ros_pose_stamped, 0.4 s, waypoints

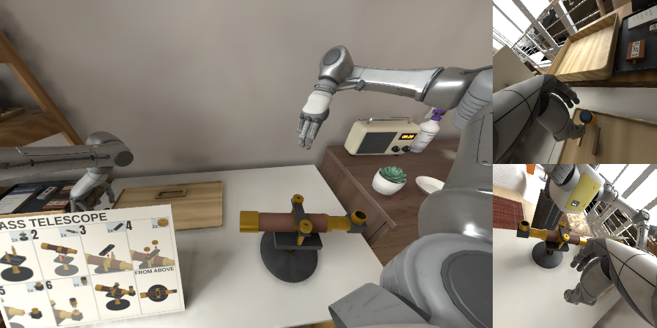R 505 -403 301, 0 0 -100, -50 87 0, 49, tips 13 18 134, 25 83 136, 6 84 135, -11 43 71. L 661 323 100, -1 -1 -100, 47 -88 0, 45, tips 14 -20 134, 26 -81 135, 7 -82 135, -11 -44 72. Base. Head -21 39. Camera 137 -32 586, 72 -28 -63, -36 -93 0
right_pose: {position: {x: 0.5054, y: -0.4029, z: 0.3007}, orientation: {x: -0.259, y: 0.966, z: -0.002, w: 0.001}}
right_gripper: {position: 0.0488}
right_thumb: {thumb_x: 0.0133, thumb_y: 0.0184, thumb_z: 0.1342}
right_index: {index_x: 0.0255, index_y: 0.0830, index_z: 0.1356}
right_middle: {middle_x: 0.0064, middle_y: 0.0838, middle_z: 0.1352}
right_ring: {ring_x: -0.0109, ring_y: 0.0432, ring_z: 0.0714}
left_pose: {position: {x: 0.6609, y: 0.3231, z: 0.1004}, orientation: {x: 0.970, y: 0.242, z: -0.005, w: 0.003}}
left_gripper: {position: 0.0450}
left_thumb: {thumb_x: 0.0136, thumb_y: -0.0203, thumb_z: 0.1339}
left_index: {index_x: 0.0256, index_y: -0.0812, index_z: 0.1354}
left_middle: {middle_x: 0.0070, middle_y: -0.0818, middle_z: 0.1348}
left_ring: {ring_x: -0.0109, ring_y: -0.0436, ring_z: 0.0718}
base: {forward: 0.0000, left: 0.0000, turn_left: 0.000}
head: {pan: -0.366, tilt: 0.679}

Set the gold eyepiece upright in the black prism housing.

right_pose: {position: {x: 0.5045, y: -0.4026, z: 0.3012}, orientation: {x: -0.260, y: 0.966, z: -0.002, w: 0.001}}
right_thumb: {thumb_x: 0.0129, thumb_y: 0.0176, thumb_z: 0.1343}
right_index: {index_x: 0.0254, index_y: 0.0830, index_z: 0.1356}
right_middle: {middle_x: 0.0063, middle_y: 0.0841, middle_z: 0.1352}
right_ring: {ring_x: -0.0109, ring_y: 0.0432, ring_z: 0.0707}
left_pose: {position: {x: 0.6623, y: 0.3247, z: 0.0880}, orientation: {x: 0.965, y: 0.263, z: 0.001, w: 0.001}}
left_gripper: {position: 0.0451}
left_thumb: {thumb_x: 0.0138, thumb_y: -0.0202, thumb_z: 0.1339}
left_index: {index_x: 0.0256, index_y: -0.0811, index_z: 0.1354}
left_middle: {middle_x: 0.0071, middle_y: -0.0827, middle_z: 0.1354}
left_ring: {ring_x: -0.0109, ring_y: -0.0428, ring_z: 0.0713}
base: {forward: 0.0000, left: 0.0001, turn_left: 0.000}
head: {pan: -0.364, tilt: 0.679}
